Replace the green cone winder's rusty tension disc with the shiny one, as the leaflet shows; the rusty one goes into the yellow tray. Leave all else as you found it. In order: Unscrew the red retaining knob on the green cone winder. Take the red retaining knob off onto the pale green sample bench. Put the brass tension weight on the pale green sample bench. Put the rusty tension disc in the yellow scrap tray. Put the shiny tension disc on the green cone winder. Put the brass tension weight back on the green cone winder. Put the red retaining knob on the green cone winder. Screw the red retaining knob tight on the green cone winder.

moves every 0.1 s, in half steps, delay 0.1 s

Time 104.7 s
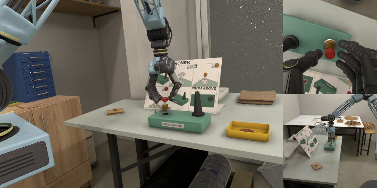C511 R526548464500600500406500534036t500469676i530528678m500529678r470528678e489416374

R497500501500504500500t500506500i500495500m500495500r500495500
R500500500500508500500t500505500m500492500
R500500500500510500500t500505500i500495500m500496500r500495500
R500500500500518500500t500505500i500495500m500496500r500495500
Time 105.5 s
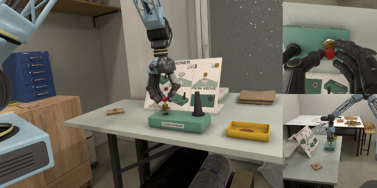C511 R526548464500600500426500567025t500476676i530520678m500524678r470520678e484413378

R498500499500596500500
R499498502500596500500t500511496i500496499m500490497r500496499
R497498501500594500500t500510497
R497498501500592500500
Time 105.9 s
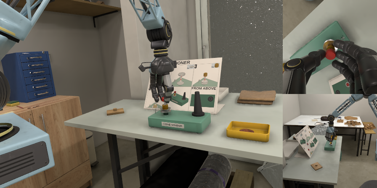C511 R525549464500600500480500598023t500478675i530517676m500524678r470517676e479411383

R499498502500592500500e477492522
R499498502500592500500m500489497
R499498502500592500500
R499498502500592500500
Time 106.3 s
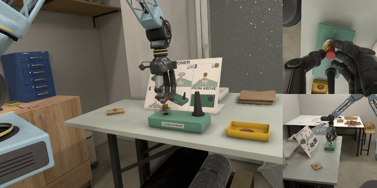C511 R525549464500600500549500587023t500478675i530515676m500524678r470515676e473409388

R499498502500592500500
R499498502500592500500
R499498502500592500500
R500498500501592498500
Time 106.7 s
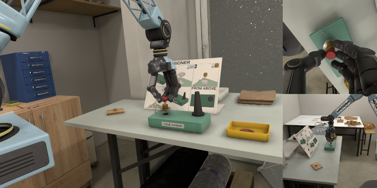C511 R525549464500600500594500535023t500478675i530515676m500524678r470515676e467408394

R502498501501590498500
R502498501500590500500t500509497
R502498501500592500500t500508497m500488497e483500518
R502498501500592500500
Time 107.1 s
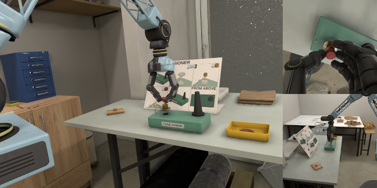C511 R525549465500600500594500467023t500478675i530515676m500524678r470515676e462407400

R502498501502592501500
R500498500502592501500
R501498498500592500500
R501498498500592500500
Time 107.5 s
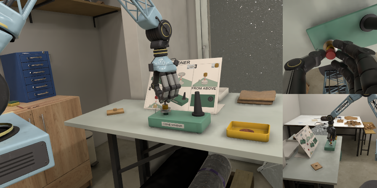C511 R525549465500600500550500414023t500478675i530515676m500524679r470515676e458407404

R501498498500592500500
R501498498500592500500
R501500498500592500500
R501498498500582500500
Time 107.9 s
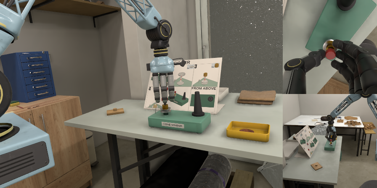C511 R526549465500600500474500404023t500478675i530515676m500524679r470515676e451408411

R501498498500568500500
R500500500500542500500
R500498500500516500500
hold
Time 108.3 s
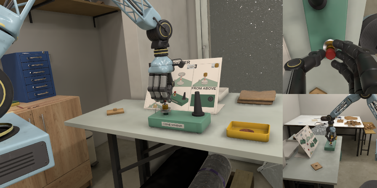C511 R526549465500600500437500422023t500478675i530515676m500524679r470515676e449409414

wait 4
Rt500508498
hold
hold
Rt500505498m500493498
R500498500500496500500t500501500m500499500
R498498499500494500500t500499500i500501500m500501500r500501500
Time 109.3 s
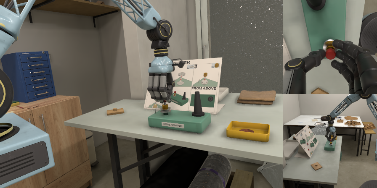C511 R526549465500600500436500423023t500477676i530515676m500524679r470515676e449409414

R499498497500490500500
R499498497500480500500t500499499i500502500m500501499r500502500
R500500500500468500500t500499499i500502500m500501500r500502500
R497500501500442500500t500496499i500505500m500504500r500505500e517494477
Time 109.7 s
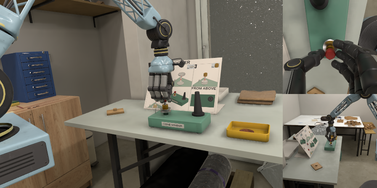C511 R526548464500600500444500417026t500475676i530516676m500525679r470516676e449409414

R498500499500418500500t500493500i500510501m500505500r500510501
R499498497500408500500t500494500i500510501m500503499r500510501
R500500500500406500500t500497500i500508501r500508501
R499500502500406500500i500504501m500499500r500504501
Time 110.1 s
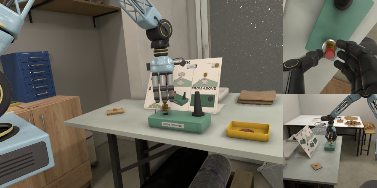C511 R526548464500600500496500400035t500470676i530524677m500529678r470524677e454408409

R500500500500406500500
R498498499500406500500r500501501
R498498499500406500500
R500500500500406500500
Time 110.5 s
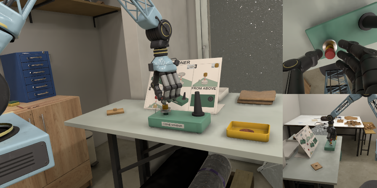C511 R525548464500600500569500428035t500470676i530528678m500528678r470528678e459407402

R500502500500406500500e529500472
R500500500500406500500
R501498498500406500500
R500500500500406500500
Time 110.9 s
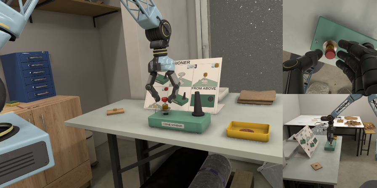C511 R525548464500600500600500492035t500470676i530528678m500528678r470528678e465407397

R500500500500406500500
R501500498500406500500
R500500500499406502500
R500500500499406502500
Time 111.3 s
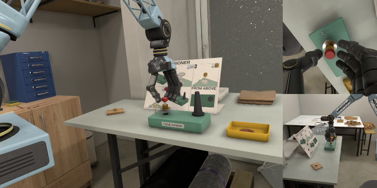C511 R525548464501600500585499552035t500470676i530528678m500528678r470528678e469407393

R500500500500406500500e530508471
R501500498500406500500
R501500498500406500500
R500500500500406500500
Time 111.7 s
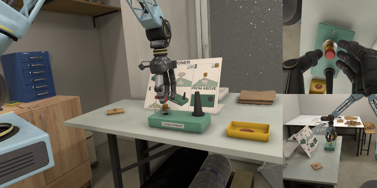C511 R525548464500600500521500598035t500470676i530528678m500528678r470528678e476410386

R500500500498406499500
R500502500498406499500
R500502500500406500500e535518469
R500500500500408500500
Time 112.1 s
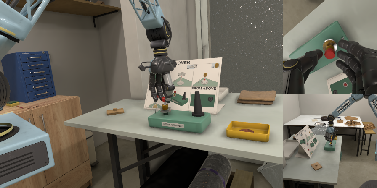C511 R525548464500600500451500587035t500470676i530528678m500528678r470528678e483413380

R500500500500416500500
R499500502500428500500
R500500500500454500500
hold
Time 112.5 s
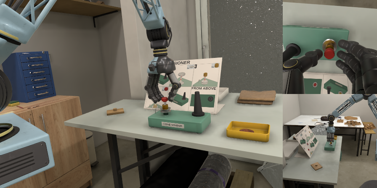C511 R525548465500600500411500545035t500470676i530528678m500528678r470528678e488415375

R500500500500498500500
hold
R500500500
hold
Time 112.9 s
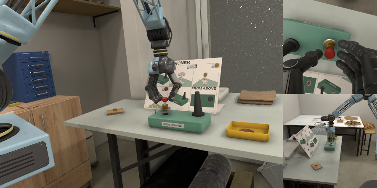C511 R525548464500600500409500542035t500470676i530528678m500528678r470528678e488416375

hold
R499500502
hold
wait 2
R501500498500502500500t500502500i500498500m500497500r500497500
